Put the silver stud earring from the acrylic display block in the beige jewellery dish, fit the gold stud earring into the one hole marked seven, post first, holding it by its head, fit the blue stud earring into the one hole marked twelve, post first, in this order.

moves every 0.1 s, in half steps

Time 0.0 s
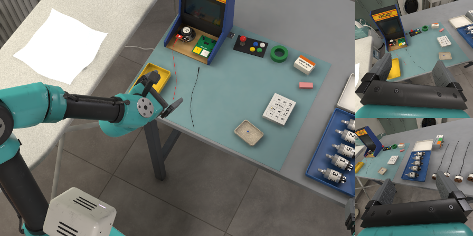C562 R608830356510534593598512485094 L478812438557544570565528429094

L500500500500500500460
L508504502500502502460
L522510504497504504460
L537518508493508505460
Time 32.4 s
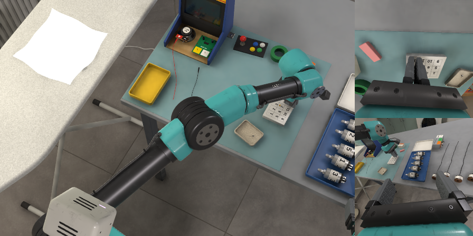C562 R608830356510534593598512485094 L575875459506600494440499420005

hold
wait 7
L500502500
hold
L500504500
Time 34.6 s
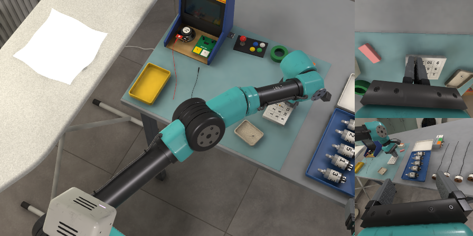C562 R608830356510534593598512485094 L575876458505600495439499420005

L503500496
L502502498
L502502498
hold
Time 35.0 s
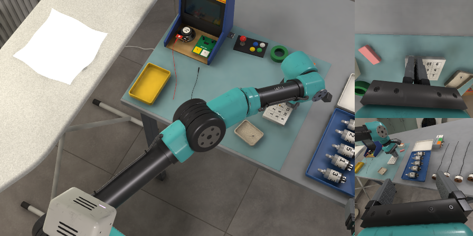C562 R608830356510534593598512485094 L576876458505600495439499420005

hold
hold
hold
L500502500
L500504500
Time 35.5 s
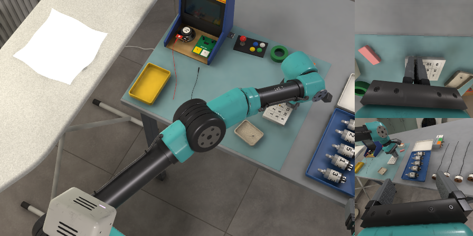C562 R608830356510534593598512485094 L576877458505600495439499420005

L500506500498500498500
L500506500
L500504500
L502504500
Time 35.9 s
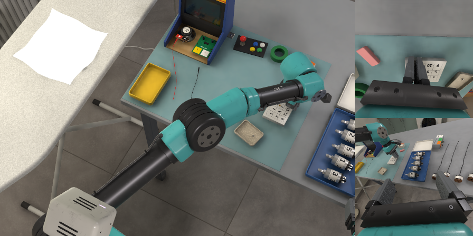C562 R608830356510534593598512485094 L576878458506600494439499420005

hold
hold
hold
L500500498500500500510
L500500498500500500509
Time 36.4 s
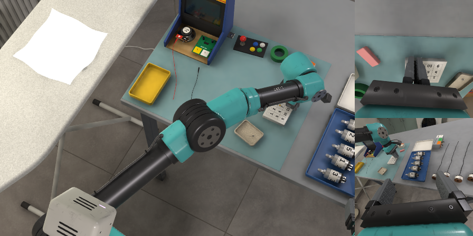C562 R608830356510534593598512485094 L576878458506600494440499420008

L500500500
hold
L500492500
L500478500
